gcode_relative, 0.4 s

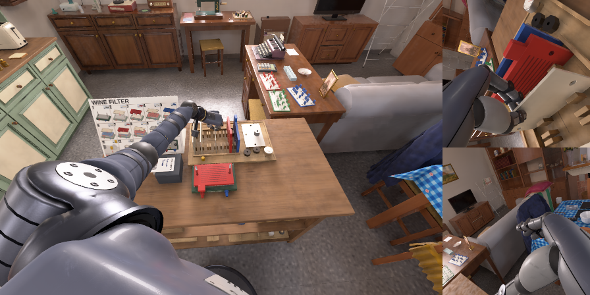R 408 -452 565, 61 63 -48, 78 -59 22, 96, tips 15 -12 123, 21 106 124, 4 106 125, -13 107 122, -28 104 102. L 646 452 120, 32 25 -91, -62 78 -1, 0, tips 15 -39 124, 24 -53 126, 7 -54 125, -9 -40 58, -21 -40 53. Base. Head 35 51. Camera 113 43 783, 52 36 -78, 57 -82 0

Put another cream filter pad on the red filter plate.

T2 G91 G1 X-1.3 Y-1.4 Z69.0 A1.4 B-0.3 C-1.0 S0.0
T2 M100 (ring) -0.5 -2.6 -1.9
T2 M100 (little) -0.4 -1.4 -2.7
